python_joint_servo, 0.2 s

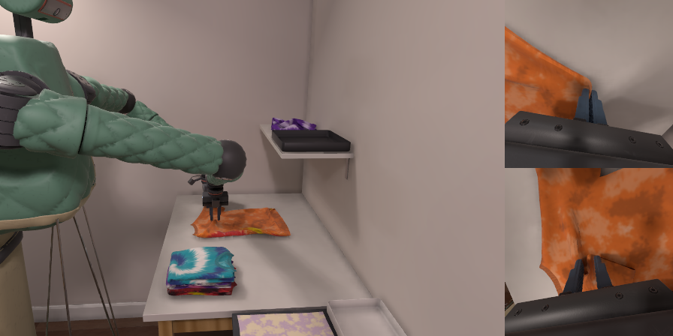R joints 73 -17 -112 71 -101 59 6, 570 460 816, 0 17 -99, 100 -4 -1, 20. L joints 51 82 -87 102 75 -56 26, 552 648 800, 0 -1 -100, -3 100 -1, 3. Torso joints 823. Base. Camera 442 -1033 1472, 19 94 -27, 98 -19 2
right.servo_j([1.280, -0.304, -1.961, 1.234, -1.768, 1.025, 0.099])
right.gripper.move(0.020)
left.servo_j([0.883, 1.435, -1.521, 1.775, 1.317, -0.969, 0.446])
left.gripper.move(0.003)
torso.move(0.823)
base.move(0.000, 0.000, 0.000)

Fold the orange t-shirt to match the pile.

right.servo_j([1.300, -0.301, -1.947, 1.251, -1.758, 1.040, 0.106])
left.gripper.move(0.006)
